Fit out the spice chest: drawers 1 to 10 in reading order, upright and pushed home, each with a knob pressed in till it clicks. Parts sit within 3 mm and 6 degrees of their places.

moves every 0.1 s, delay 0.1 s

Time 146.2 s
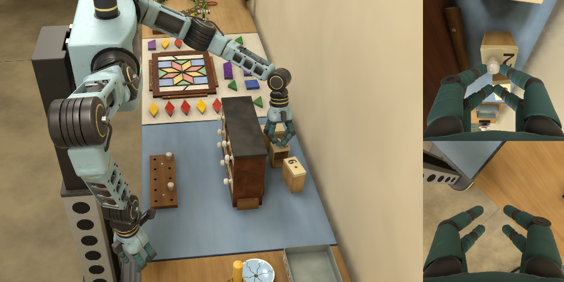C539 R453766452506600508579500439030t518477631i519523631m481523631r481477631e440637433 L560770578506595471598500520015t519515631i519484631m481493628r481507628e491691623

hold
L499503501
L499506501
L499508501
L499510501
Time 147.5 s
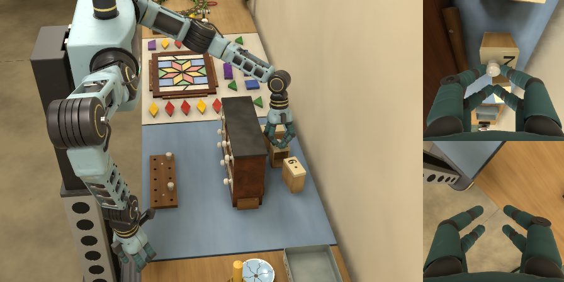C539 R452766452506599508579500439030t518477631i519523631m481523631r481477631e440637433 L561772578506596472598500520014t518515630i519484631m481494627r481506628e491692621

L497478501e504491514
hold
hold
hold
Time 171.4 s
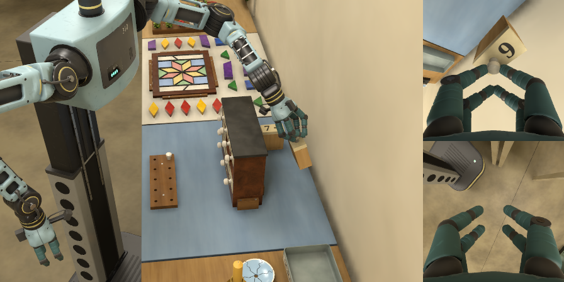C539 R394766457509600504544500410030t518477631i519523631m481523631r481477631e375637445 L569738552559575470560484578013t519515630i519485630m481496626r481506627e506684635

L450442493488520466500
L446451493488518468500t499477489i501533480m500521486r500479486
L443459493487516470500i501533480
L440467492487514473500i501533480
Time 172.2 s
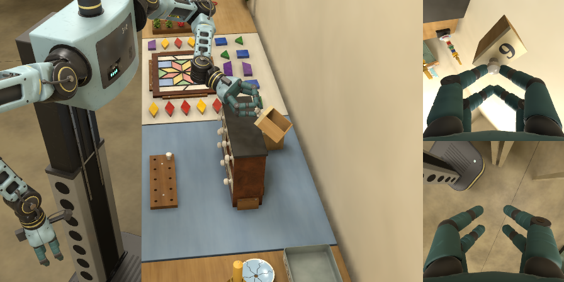C539 R394766457509600504544500410030t518477631i519523631m481523631r481477631e375637445 L531709546573514433566458563013t518515630i519485630m481496626r481506627e490687658

L424505491491505483500i501533480e481534491
L422515492492502485500i501533480
L423523494493500488500i501533480
L425532496496496490500i501533480
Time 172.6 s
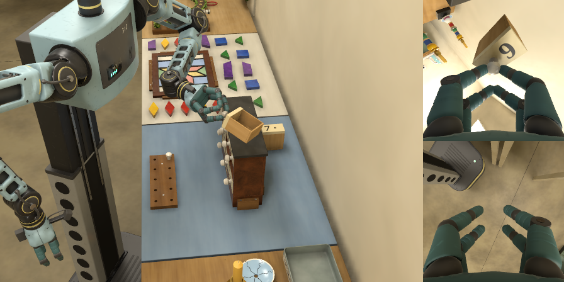C539 R394766457509600504544500410030t518477631i519523631m481523631r481477631e375637445 L505711542570493429560452564013t518515630i519485630m481496626r481506627e484697656

L428540498498493492500i501533480
L433549500500488493500i501533480e459545465
L439556504502484495500i501533480e454542462
L451562510504479496500i501533480
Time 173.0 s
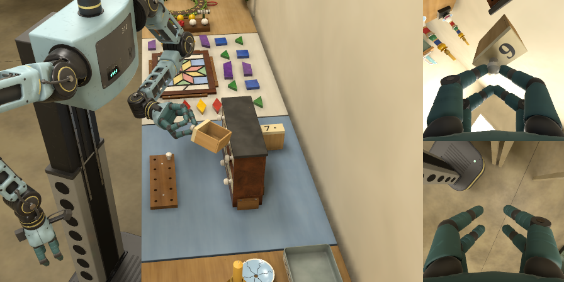C539 R394766457509600504544500410030t518477631i519523631m481523631r481477631e375637445 L482725542576485437549449571013t518515630i519485630m481496626r481506627e472713646

L465567516507474496500i501533480
L487568523510469495500i501533480
L506565528512467494500i501533480
L521552529513470494500e463509471
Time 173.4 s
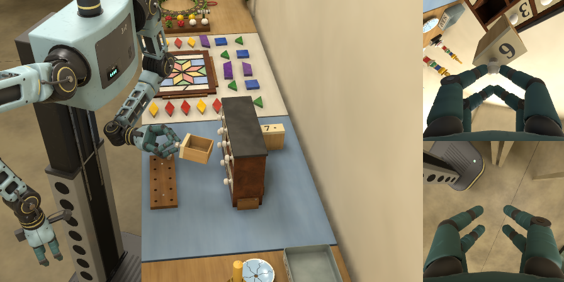C539 R394766457509599504544500410030t518477631i519523631m481523631r481477631e375637445 L472748548591483462522440577013t518515630i519485630m481496626r481506627e454724633

L528538526512476494500e471505479
L525524519509484495500e482502487
L518513513506491496500
L510506507
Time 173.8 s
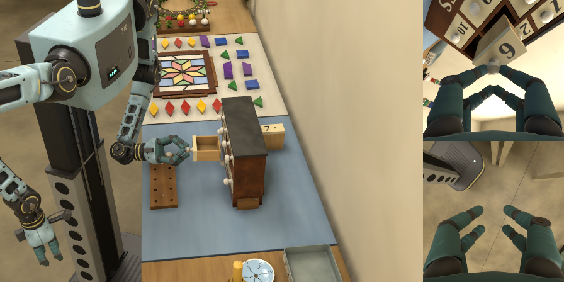C539 R394766457509600504544500410030t518477631i519523631m481523631r481477631e375637445 L480761556597479485496431572013t518515630i519485630m481496626r481506627e444727624

L505502503
hold
hold
L500500501500499500500
hold
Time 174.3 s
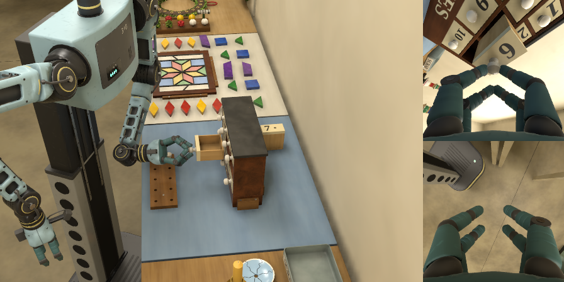C539 R394766457509599504544500410030t518477631i519523631m481523631r481477631e375637445 L482761557597478486494429571013t518515630i519485630m481496626r481506627e444727624

hold
hold
L503499501500501502500
L506499502500502503500
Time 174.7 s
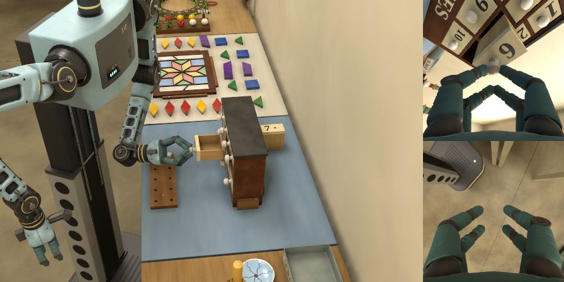C539 R394766457509599504544500410030t518477631i519523631m481523631r481477631e375637445 L482761557597478487493429570013t518515630i519485630m481496626r481506627e444727623

L508499502
L508500502
L509500502
L510500502
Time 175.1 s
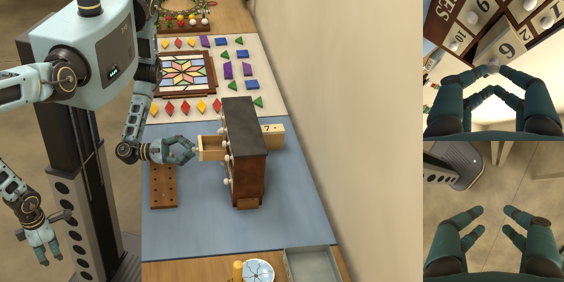C539 R394766457509599504544500410030t518477631i519523631m481523631r481477631e375637445 L484761558597481485497429571013t518515630i519485630m481496626r481506627e445727625

L511500502
L511501502500499500500
hold
L504500501
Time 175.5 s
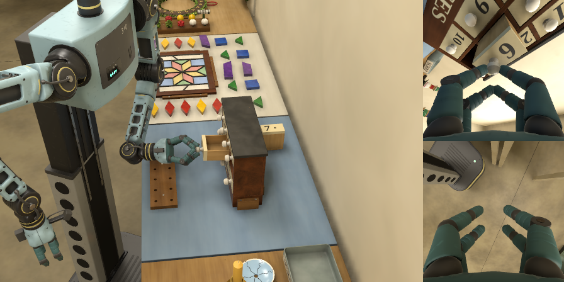C539 R394766457509599504544500410030t518477631i519523631m481523631r481477631e375637445 L488762558597481486496429570013t518515630i519485630m481496626r481506627e447727626

hold
hold
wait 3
L501501501
hold
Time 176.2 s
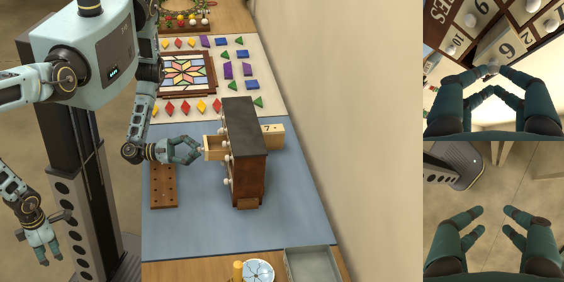C539 R394766457509599504544500410030t518477631i519523631m481523631r481477631e375637445 L488762558597481486496429570013t518515630i519485630m481496626r481506627e447727626

hold
hold
L506501502
L514502503499499501500
L525503505
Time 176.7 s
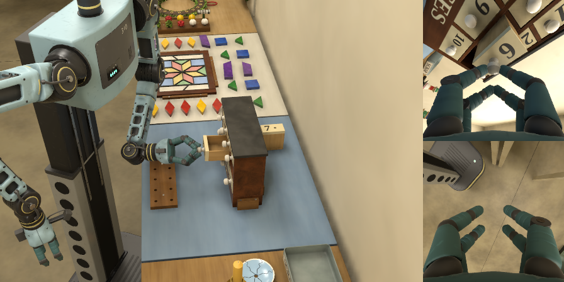C539 R394766457509599504544500410030t518477631i519523631m481523631r481477631e375637445 L489762558597481486496429570013t518515630i519485630m481496626r481506627e447727626

L532504505499498501500
L536503505500499501500
L536502505
L530501504
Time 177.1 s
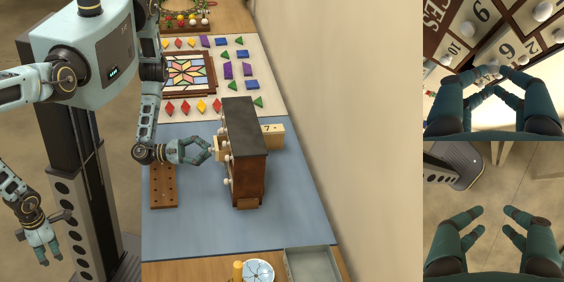C539 R394766457509599504544500410030t518477631i519523631m481523631r481477631e375637445 L499763559598482488495430571013t518515630i519485630m481496626r481506627e451726626

L523501503t501483493i500527486m500516490r500483490
L515500503t500494498i500510496m500506497r500494497
L510500502t500501500i500499500m500499500r500501500
L506501502t500503500i500497500m500497500r500503500
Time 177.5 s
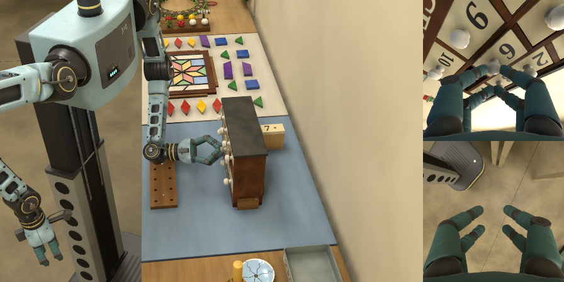C539 R394766457509599504544500410030t518477631i519523631m481523631r481477631e375637445 L508763560598482488495430571014t518516630i519485630m481495627r481506627e455726627

Lt500505500i500495500m500495500r500505500
Lt500507500i500493500m500488502r500510502
Lt500505501i500495501m500487503r500512503
Lt500502501m500489503r500510503
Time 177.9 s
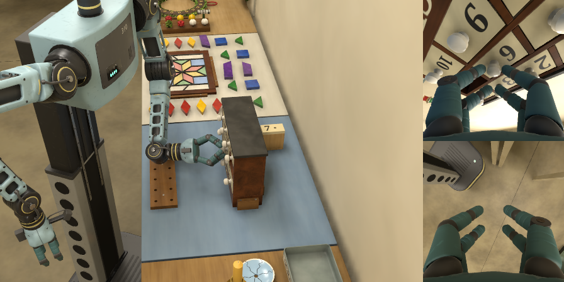C539 R394766457509599504544500410030t518477631i519523631m481523631r481477631e375637445 L509764560598482488496429571025t518521630i519480630m481489627r481512627e455726627

R500500502 L498499501m500493502r500507502
R504501505500497500500 L494499500
R510504512500495500500 L489499500m500497501r500503501
R521511524502492501500 L482499499
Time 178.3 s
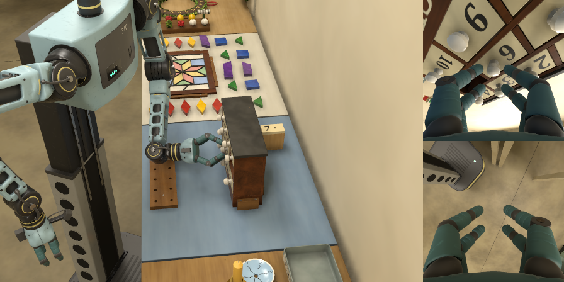C539 R394766457509599504545500411030t518477631i519523631m481523631r481477631e375637445 L509763560598482488496429571030t518523631i519477631m481478630r481522630e455726627

R532518537506491501500 L478499500498499501500
R542523547509491500500 L479499504490499505500
R547525552511491500500 L483499512480498511500
R550525553511490499500 L486499525471498518500
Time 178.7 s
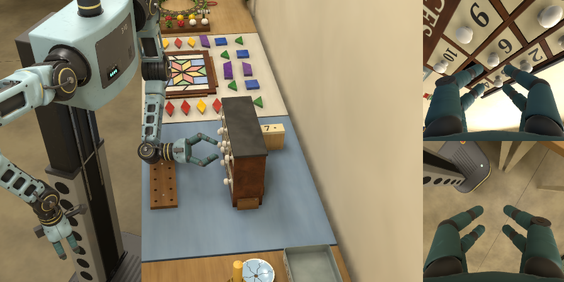C539 R404771468507599511554505416030t518477631i519523631m481523631r481477631e379647440 L502763560598484489497432573030t518523631i519477631m481477631r481523631e452726627

R552523554510489499500 L487500537465497524500
R553519555506487499500 L488501546463497529500
R554515556502485499500 L490503551463496532500e502470561
R555510556496482499500 L492504555466494534500e508461563
